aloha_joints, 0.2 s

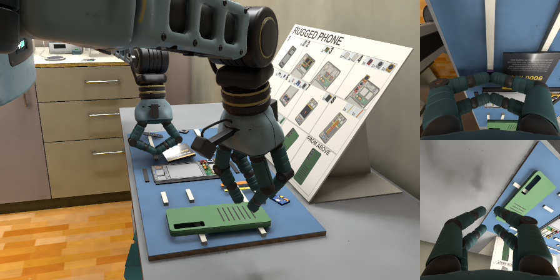R joints 114 73 -123 118 -91 67 103, 448 -291 115, 17 10 -98, -50 87 0, 12, tips 18 -14 131, 19 14 131, -19 14 131, -19 -14 131. L joints 56 47 -82 123 -114 74 74, 350 75 19, 0 -26 -97, 100 -1 0, 0, tips 19 8 109, 19 -8 109, -19 -6 108, -19 6 108. Torso joints 757. Base. Camera 264 -749 384, 23 90 -36, 97 -24 2
[0.985, 0.823, -1.425, 2.152, -1.989, 1.294, 1.287, 0.00, 0.019, 0.008, 0.109, 0.019, -0.008, 0.109, -0.019, -0.006, 0.108, -0.019, 0.006, 0.108, 1.996, 1.279, -2.148, 2.057, -1.590, 1.174, 1.802, 0.11, 0.018, -0.014, 0.131, 0.019, 0.014, 0.131, -0.019, 0.014, 0.131, -0.019, -0.014, 0.131, 0.757, 0.000, 0.000, 0.000]

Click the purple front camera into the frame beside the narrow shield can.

[1.011, 0.811, -1.403, 2.156, -1.955, 1.324, 1.294, 0.00, 0.019, 0.005, 0.107, 0.019, -0.004, 0.106, -0.019, -0.004, 0.107, -0.019, 0.004, 0.106, 1.996, 1.279, -2.148, 2.057, -1.590, 1.174, 1.802, 0.10, 0.018, -0.013, 0.132, 0.019, 0.013, 0.131, -0.019, 0.014, 0.131, -0.019, -0.014, 0.131, 0.757, 0.000, 0.000, 0.000]
